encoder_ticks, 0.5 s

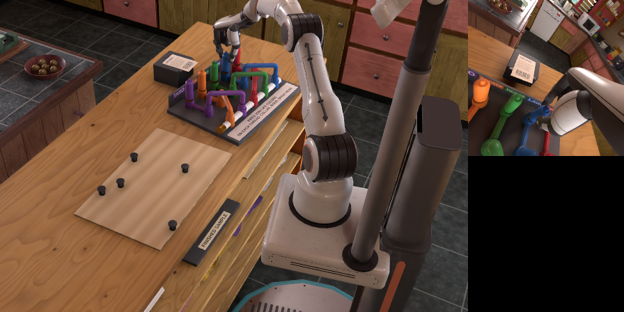R joints 64 53 57 19 48 -65, 499 -685 121, 1 -1 -100, 87 -50 1, 12, tips 20 42 177, 23 85 179, 10 64 99, -14 59 88, -31 58 79. Torso joints 575. Base. Camera 83 1125 1234, 15 -74 -65, -97 -23 5
2776,2650,2701,2261,2594,1303,12,20,42,177,23,85,179,10,64,99,-14,59,88,-31,58,79,575,0,0,2048

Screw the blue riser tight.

2775,2650,2701,2260,2594,1305,14,9,41,176,35,86,178,10,64,98,-14,59,88,-31,58,80,575,0,0,2048
